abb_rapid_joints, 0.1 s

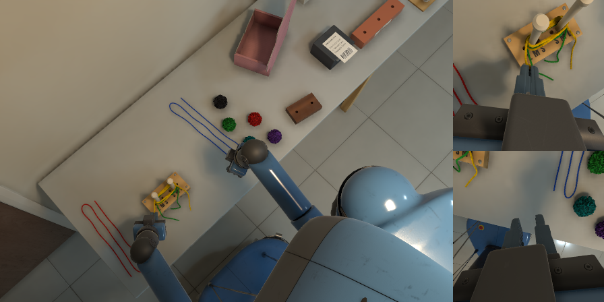R joints 5 -10 113 8 -89 -28, 426 -213 969, 25 11 -96, 41 -91 0, 22. L joints -9 -5 92 20 -60 -38, 489 87 907, 42 -36 -83, -65 -76 0, 2. Torso joints 845. Base. Camera 156 73 2366, 22 -21 -95, -69 -72 0
T_ROB_R: MoveAbsJ [4.6,-9.9,113.3,7.5,-89.3,-28.1], vmax, fine, tool0;
T_ROB_R: g_MoveTo 22.3;
T_ROB_L: MoveAbsJ [-8.7,-5.1,92.4,20.1,-59.6,-38.0], vmax, fine, tool0;
T_ROB_L: g_MoveTo 1.9;
Set_torso [845.0];
Set_base [0.0,0.0,0.0];

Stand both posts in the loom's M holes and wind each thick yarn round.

T_ROB_R: MoveAbsJ [4.5,-9.6,112.9,7.5,-89.3,-28.0], vmax, fine, tool0;
T_ROB_L: MoveAbsJ [-18.4,-3.4,88.4,13.7,-55.4,-26.1], vmax, fine, tool0;
T_ROB_L: g_MoveTo 0.4;
Set_base [-0.1,-0.1,0.0];
